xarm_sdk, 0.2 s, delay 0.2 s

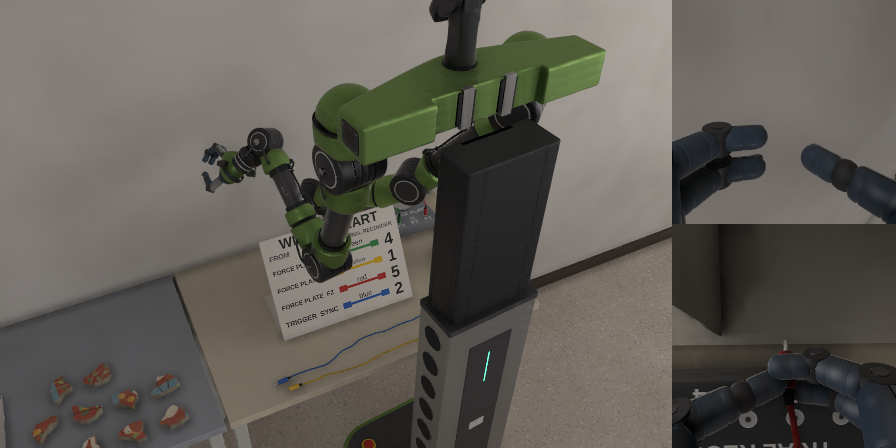R 465 55 73, -28 5 -96, 1 100 5, 0, tips 0 -7 127, 12 -1 127, -12 12 131. L 622 389 432, 83 43 -35, -55 55 -63, 22, tips 0 20 129, 12 -19 131, -12 -19 130. Base. Camera -890 757 1487, 68 -35 -65, -48 -88 -3
right.set_servo_cartesian([465.3, 54.9, 73.4, 177.2, -16.3, 180.0])
right.set_gripper_position(0)
right.move_thumb(0.0, -6.9, 127.2)
right.move_index(11.5, -1.2, 126.6)
right.move_middle(-11.5, 12.2, 130.9)
left.set_servo_cartesian([622.0, 389.0, 431.8, -119.0, 43.6, -83.8])
left.set_gripper_position(152)
left.move_thumb(0.0, 20.2, 129.4)
left.move_index(11.5, -19.5, 130.6)
left.move_middle(-11.5, -19.4, 130.3)
base.move(0.0, 0.0, 0.0)

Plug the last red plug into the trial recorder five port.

right.set_servo_cartesian([477.1, 56.3, 85.7, 176.1, -14.0, 180.8])
right.move_thumb(0.0, 7.2, 117.9)
right.move_index(11.5, -7.3, 122.1)
right.move_middle(-11.5, -8.8, 115.9)
left.set_servo_cartesian([622.0, 389.1, 431.8, -119.1, 43.6, -83.8])
left.set_gripper_position(151)
left.move_thumb(0.0, 21.0, 129.6)
left.move_index(11.5, -19.5, 130.7)
left.move_middle(-11.5, -20.1, 130.2)
base.move(0.1, 0.0, 0.0)
